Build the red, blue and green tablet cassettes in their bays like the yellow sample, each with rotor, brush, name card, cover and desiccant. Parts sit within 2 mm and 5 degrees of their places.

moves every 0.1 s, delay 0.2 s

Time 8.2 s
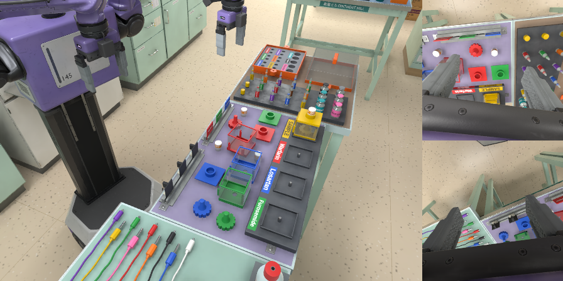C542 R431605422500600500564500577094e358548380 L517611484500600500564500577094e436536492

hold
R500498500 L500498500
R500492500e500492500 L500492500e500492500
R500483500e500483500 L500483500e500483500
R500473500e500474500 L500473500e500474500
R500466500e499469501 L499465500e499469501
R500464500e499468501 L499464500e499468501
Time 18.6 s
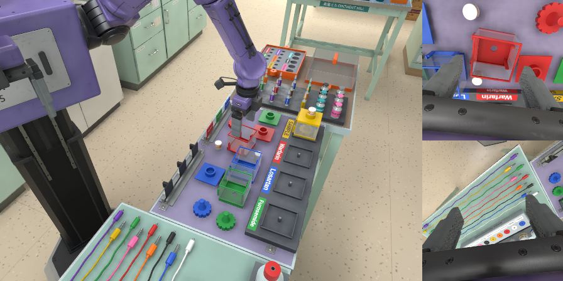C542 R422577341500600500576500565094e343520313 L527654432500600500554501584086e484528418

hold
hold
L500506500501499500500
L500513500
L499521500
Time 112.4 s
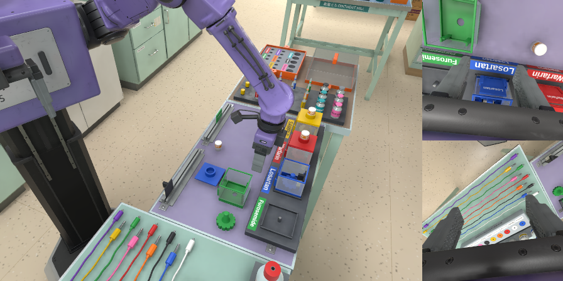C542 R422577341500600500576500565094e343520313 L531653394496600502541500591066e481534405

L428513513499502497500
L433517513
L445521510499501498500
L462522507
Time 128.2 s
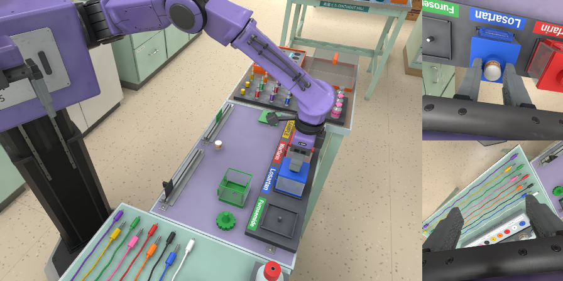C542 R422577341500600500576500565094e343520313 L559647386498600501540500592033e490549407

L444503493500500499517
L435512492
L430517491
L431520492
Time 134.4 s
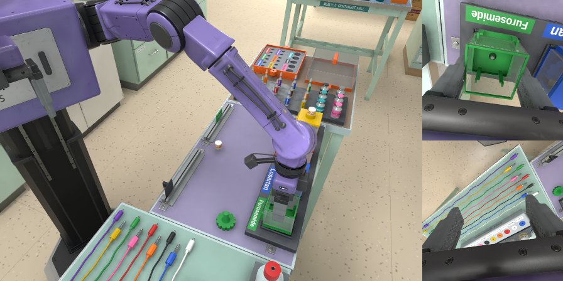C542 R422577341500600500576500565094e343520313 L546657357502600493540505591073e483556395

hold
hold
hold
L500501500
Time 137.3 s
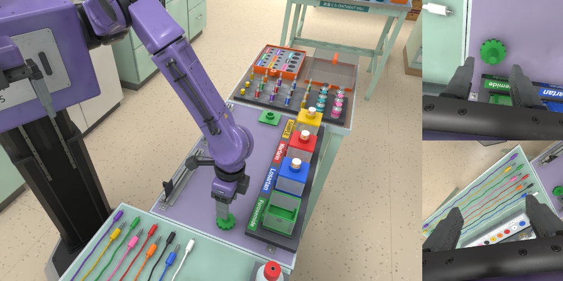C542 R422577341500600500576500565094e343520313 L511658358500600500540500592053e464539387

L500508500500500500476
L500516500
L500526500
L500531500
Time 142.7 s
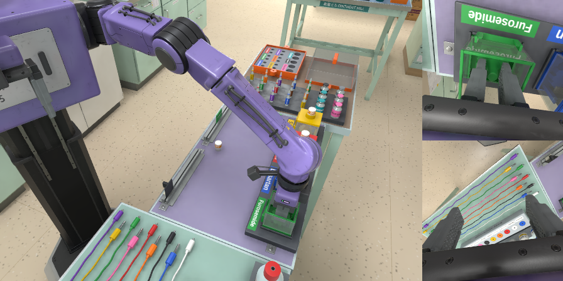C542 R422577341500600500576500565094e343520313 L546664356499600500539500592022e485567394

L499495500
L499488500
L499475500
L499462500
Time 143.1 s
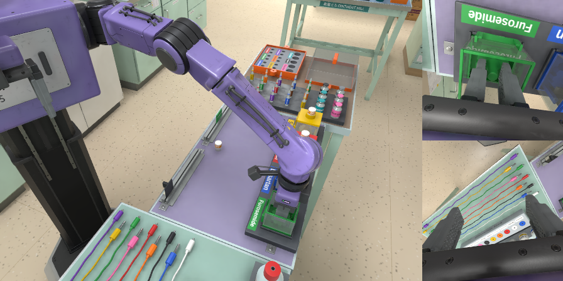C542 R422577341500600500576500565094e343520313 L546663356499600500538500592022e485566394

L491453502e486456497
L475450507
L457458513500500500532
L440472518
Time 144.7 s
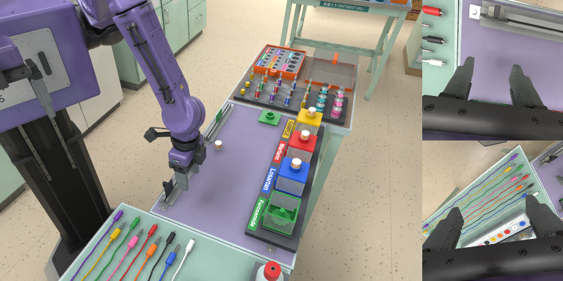C542 R422577341500600500576500565094e343520313 L480652377500600500539500592054e451520395

L466505511
L481503506
hold
hold
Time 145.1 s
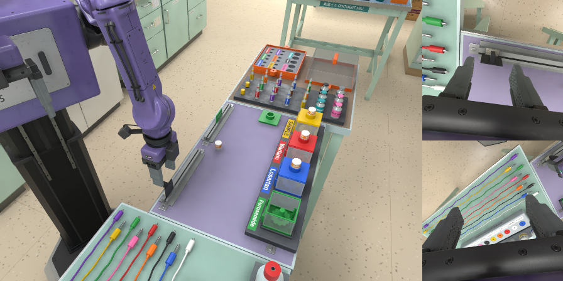C542 R421577341500600500576500565094e343520313 L468654381500600500540500592054e448519396

hold
hold
L500505500500500500470
L500512501
L500520501
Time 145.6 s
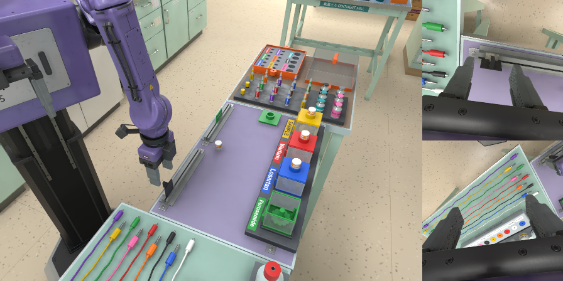C542 R422577341500600500576500565094e343520313 L467654381500600500540500592054e448519396

L500524501
L500522500
L500518500
L500511500
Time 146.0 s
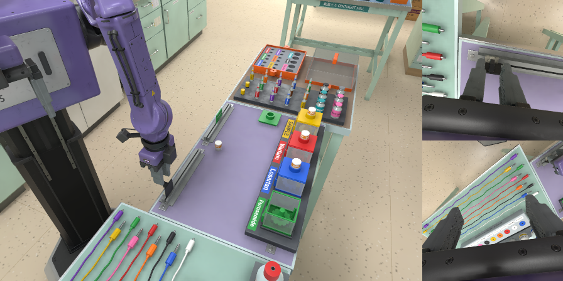C542 R422577341500600500576500565094e343520313 L467659381500600500540500592024e453523393

hold
hold
hold
hold
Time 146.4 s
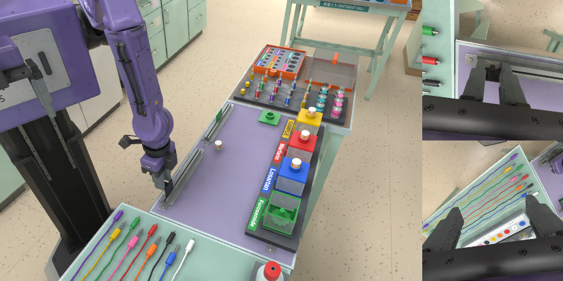C542 R422577341500600500576500565094e343520313 L467663381500600500540500592024e455525392

L499500500500500500476
hold
hold
hold
L500496500
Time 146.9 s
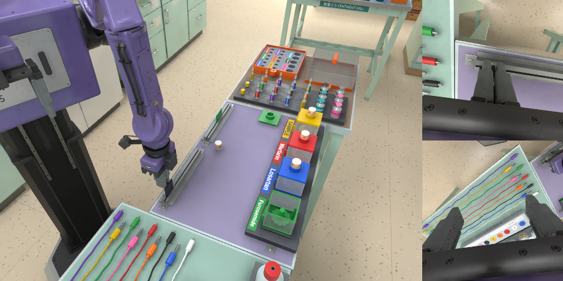C542 R422577341500600500576500565094e343520313 L467663381500600500540500592007e455525392

L500488500
L504475499
L510460498
L524453493499500500500
L540454488498500501500
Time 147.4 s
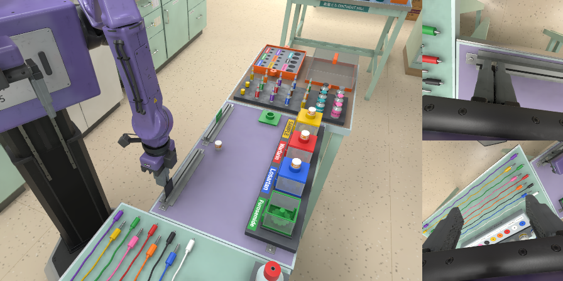C542 R422577341500600500576500565094e343520313 L467659381500600500540500592007e451521394

L556463484
L567474480497500502500
L574482479497500502500
L576487478497500501500
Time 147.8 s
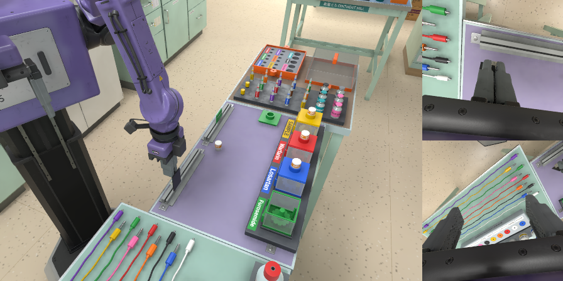C542 R421577341500600500576500565094e343520313 L478646378499600498540502592007e450516400

L577489478497500501500e537519498
L577490478497500500500e537522498
L577491478496500501500e539526498
L577491478496500501500e541530500
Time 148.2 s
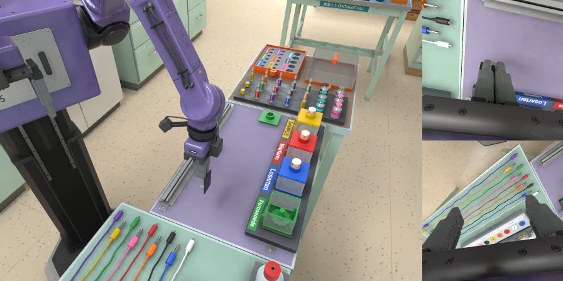C542 R422577341500600500576500565094e343520313 L500642371497600495540506591007e461521400

L577491478496500501500
L577491478496500501500
L575492478496500501500
L572494479496500501500
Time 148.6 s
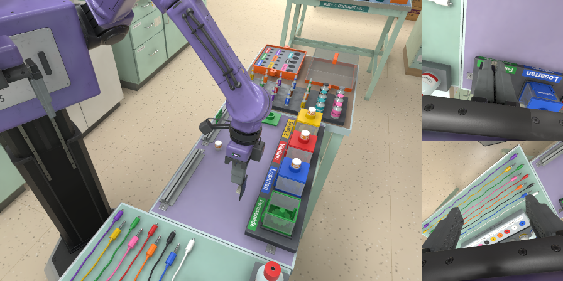C542 R422577341500600500576500565094e343520313 L523639364495600492540510591007e473530400

L562498482
L547503487
L530506492
L515505495
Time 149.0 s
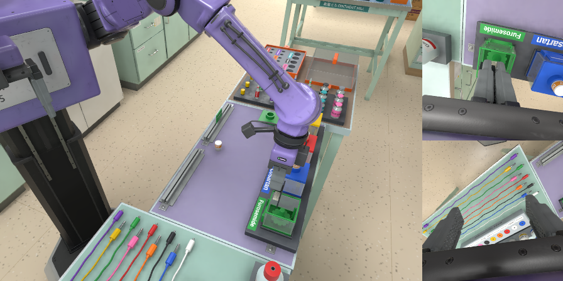C542 R422577341500600500576500565094e343520313 L543638358493599489540513591007e484545401

hold
hold
hold
hold
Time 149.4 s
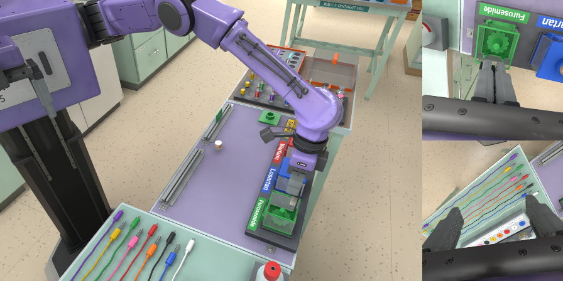C542 R422577341500600500576500565094e343520313 L549639356494599488540514591007e487549401

hold
L500504500499500500500
L501508500
L501514499
L502518499
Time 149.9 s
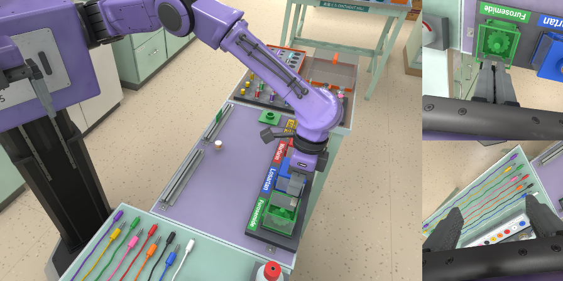C542 R422577341500600500576500565094e343520313 L549640356494599487540514591007e487550401

L502518499
L503517499
L502513500
L501510500500500499500
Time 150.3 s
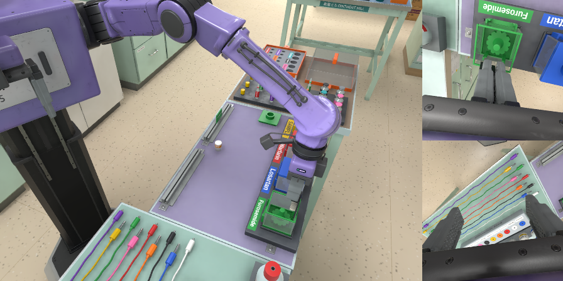C542 R422577341500600500576500565094e343520313 L550645356494599487540514591007e488554401

L501507502
L501505503
L501505502
L500505501
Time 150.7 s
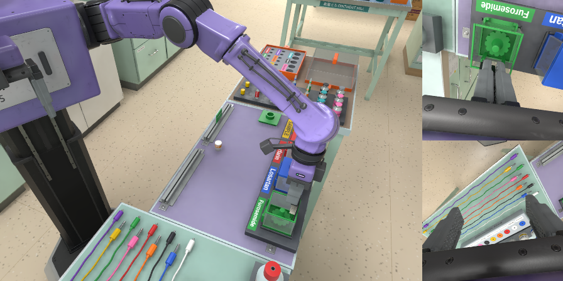C542 R422577341500600500576500565094e343520313 L550648356494599487540514591007e489555401

L499507499503500499500
L498510497507500497500
L497514496510500496500
L497518495511500495500
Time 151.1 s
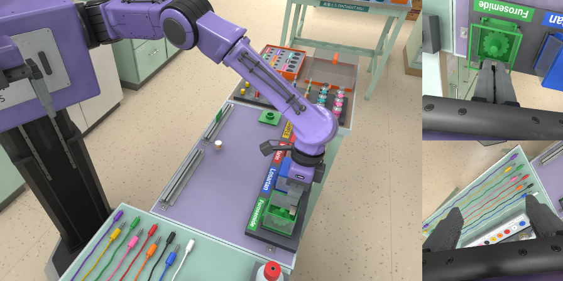C542 R422577341500600500576500565094e343520313 L550650356495599489540512591007e488557400

L498520496509500496500
L499520498
L499517499
L500513500
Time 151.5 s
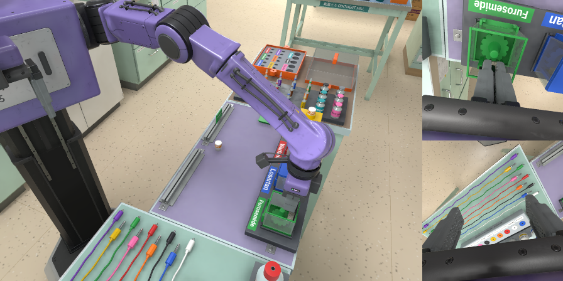C542 R422577341500600500576500565094e343520313 L549655355499600499540501591007e486563396

L500508500
hold
hold
hold
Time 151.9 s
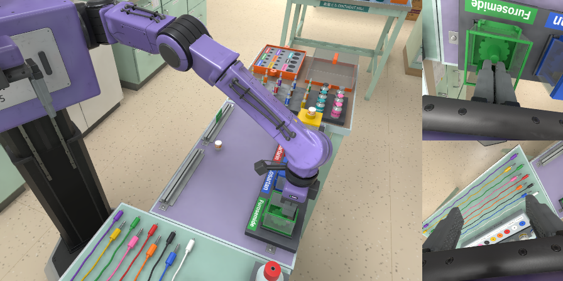C542 R422577341500600500576500565094e343520313 L549658355500600500540500591007e486566396

hold
L500501500500500501510
hold
hold
hold
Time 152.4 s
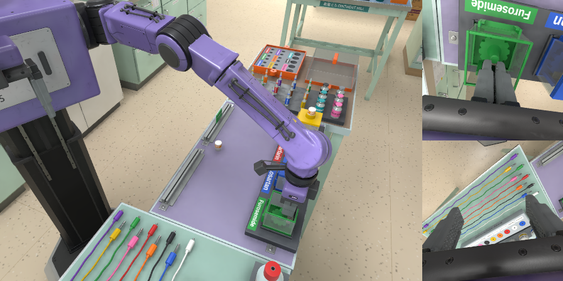C542 R422577341500600500576500565094e343520313 L549658355500600500540500591017e486566396

L500498500
L499492500
L499482500
L499465502
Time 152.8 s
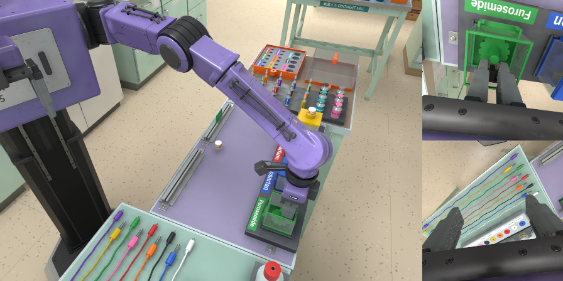C542 R422577341500600500576500565094e343520313 L549658355499600500540500591017e486566396

L497450507500500500540
L492443521500500500540
L485445537500500500540e481429511
L478462554500500501512
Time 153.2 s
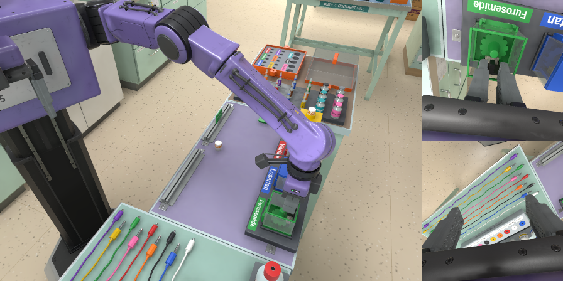C542 R422577341500600500576500565094e343520313 L549649356499600500540501591034e485555396

L473480566501500501500
L470497573501499502500
L469508575
L469513576
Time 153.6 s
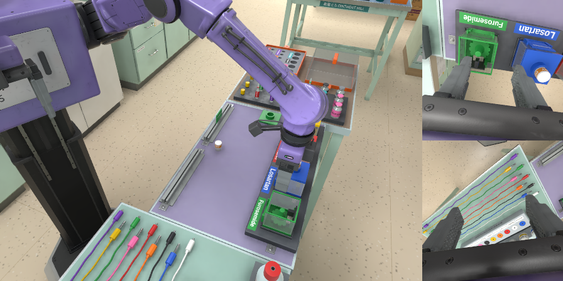C542 R421577341500600500576500565094e343520313 L543637370499600499541501591062e479536402

L468515576501500502500
L468515576
L467515575502500502500
L468515575
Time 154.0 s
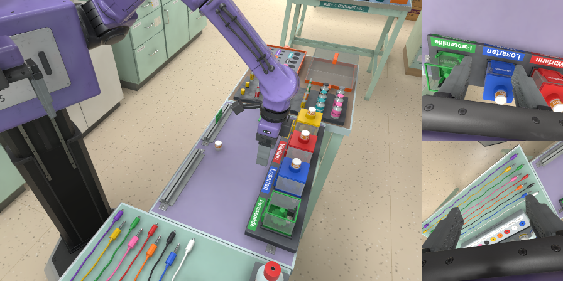C542 R422577341500600500576500565094e343520313 L535641392498600500540501592062e478526411

L468515575
L469515575501499502500
L469515575e506492537
L469515575
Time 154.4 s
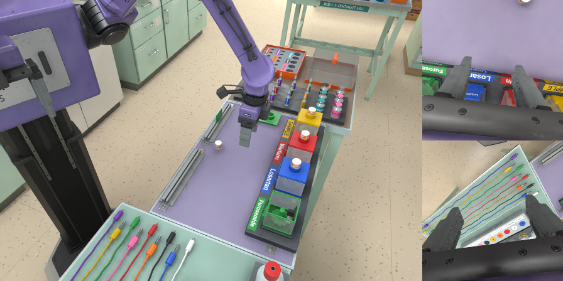C542 R422577341500600500576500565094e343520313 L526645415497600501540500592062e479521421

L468515574501500502500
L468515574
L469515574
L470515571501500501500
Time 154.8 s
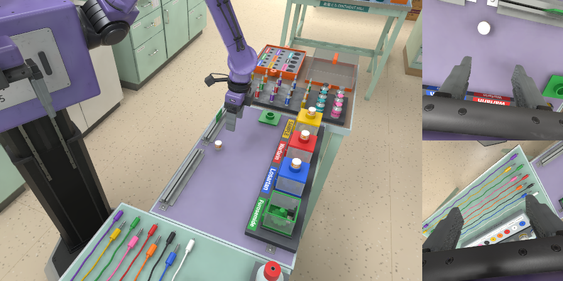C542 R422577341500600500576500565094e343520313 L517649437495600501539501592062e482520434

L472514567
L477511554501500501500
L482508541
L489505525
